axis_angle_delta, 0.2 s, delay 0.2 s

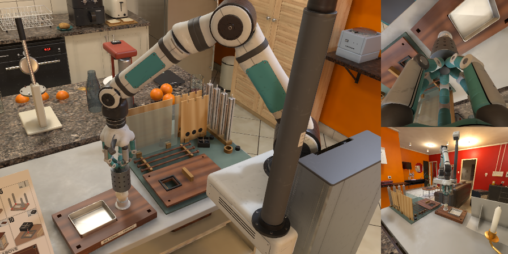R 448 362 222, 0 -1 -100, 100 8 0, 14, tips 0 -14 146, 14 -4 146, 9 13 147, -9 12 146, -14 -4 146. Base. Camera -428 679 935, 70 -47 -53, -53 -84 5

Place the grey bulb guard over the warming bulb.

position: 0.0 0.0 -2.8; rotation: 0.95 0.31 0.00 0.5; gripper: 0.0; thumb: 0.0 1.7 -1.0; index: -1.9 0.7 -1.2; middle: -1.3 -2.0 -1.5; ring: 1.3 -1.8 -1.4; little: 1.8 0.7 -1.2
base: 0.0 0.0 0.0
